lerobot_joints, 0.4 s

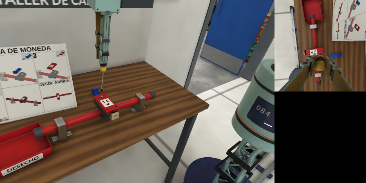R joints 36 39 100 0 41 158, 665 -463 1128, 0 0 -100, -24 -97 0, 32. Torso joints 286. Base. Camera 980 128 1420, -55 -63 -55, -80 59 12
{"j1.pos": 36.0, "j2.pos": 38.8, "j3.pos": 100.1, "j4.pos": -0.2, "j5.pos": 41.0, "j6.pos": 157.7, "grip.pos": 18, "t1.pos": 285.6, "forward.pos": 0.0, "left.pos": 0.0, "turn_left.pos": 0.0}

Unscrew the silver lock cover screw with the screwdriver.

{"j1.pos": 35.9, "j2.pos": 38.9, "j3.pos": 99.9, "j4.pos": -0.2, "j5.pos": 41.1, "j6.pos": 157.9, "grip.pos": 0, "t1.pos": 285.6, "forward.pos": 0.0, "left.pos": 0.0, "turn_left.pos": 0.0}
